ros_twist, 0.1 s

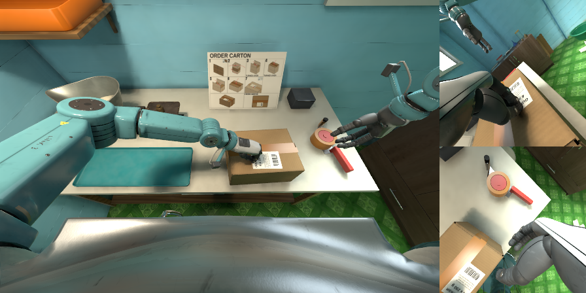R 364 -369 288, 0 71 -71, 0 -71 -71, 50, tips 15 14 124, 21 79 125, 4 79 125. L 360 -125 148, 2 -27 -96, -3 96 -27, 0, tips 13 -47 122, 23 -49 125, 4 -51 125. Base. Head 0 58. Camera 103 0 661, 52 0 -85, 0 -100 0

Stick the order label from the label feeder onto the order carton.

right_twist: {linear: {x: 0.000, y: 0.000, z: 0.000}, angular: {x: 0.00, y: 0.00, z: 0.00}}
right_gripper: {position: 0.051}
right_thumb: {thumb_x: 0.000, thumb_y: 0.000, thumb_z: 0.000}
right_index: {index_x: 0.000, index_y: 0.000, index_z: 0.000}
right_middle: {middle_x: 0.000, middle_y: 0.000, middle_z: 0.000}
left_twist: {linear: {x: 0.000, y: 0.000, z: 0.000}, angular: {x: 0.00, y: 0.00, z: 0.00}}
left_gripper: {position: 0.000}
left_thumb: {thumb_x: 0.000, thumb_y: 0.000, thumb_z: 0.000}
left_index: {index_x: 0.000, index_y: 0.000, index_z: 0.000}
left_middle: {middle_x: 0.000, middle_y: 0.000, middle_z: 0.000}
cmd_vel: {linear: {x: 0.000, y: 0.000}, angular: {z: 0.00}}
head: {pan: 0.00, tilt: 0.00}
